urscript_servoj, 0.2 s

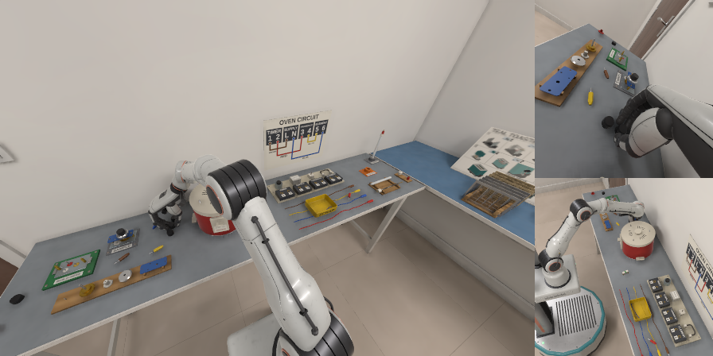R joints -18 38 81 28 58 -101, 660 329 21, -1 0 -100, 21 98 0, 17, tips 22 48 176, 34 87 177, 9 87 177, -14 61 79, -31 59 72. Torso joints 384. Camera 22 124 682, 73 -30 -61, -38 -92 0
servoj([-0.3138, 0.6607, 1.4168, 0.4821, 1.0190, -1.7631])
rq_move(223)
set_thumb([0.022, 0.048, 0.176])
set_index([0.034, 0.087, 0.177])
set_middle([0.009, 0.087, 0.177])
set_ring([-0.014, 0.061, 0.079])
set_little([-0.031, 0.059, 0.072])
set_torso([0.384])

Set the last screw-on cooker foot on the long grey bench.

servoj([-0.3139, 0.6617, 1.4159, 0.4813, 1.0193, -1.7625])
rq_move(224)
set_thumb([0.022, 0.047, 0.176])
set_ring([-0.015, 0.060, 0.080])
set_little([-0.030, 0.059, 0.073])
